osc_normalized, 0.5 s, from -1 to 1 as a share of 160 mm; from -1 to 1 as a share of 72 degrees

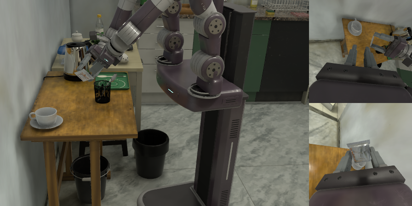R 478 -72 994, 66 51 -55, 66 -6 74, 55. L 461 61 1064, 42 -57 -70, -50 -79 35, 25. Base. Camera 696 1346 1512, -32 -85 -41, -94 33 4

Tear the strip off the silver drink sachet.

[-0.008, 0.164, 0.069, 0.161, 0.070, 0.004, -0.15, -0.023, -0.229, -0.076, -0.018, -0.009, -0.039, 0.48, 0.000, 0.000, 0.000]
